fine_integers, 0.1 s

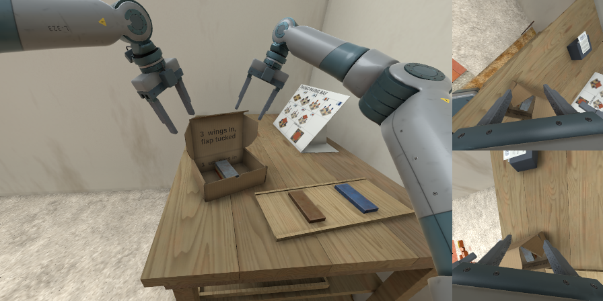R 742 -186 223, 9 38 -92, -31 -87 -39, 86. L 670 57 222, 28 -27 -92, 73 -56 39, 86. Base. Head -8 28. Camera 147 -13 388, 87 -12 -48, -14 -99 0
74222,-18645,22283,-27051,4545,-426,8623,66956,5709,22224,24814,12068,1914,8562,0,0,0,-1410,4961

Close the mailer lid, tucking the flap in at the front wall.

73041,-16786,20455,-26591,6580,45,8623,66938,3659,20414,23812,13887,1522,8562,-2,-3,-1,-1410,4961
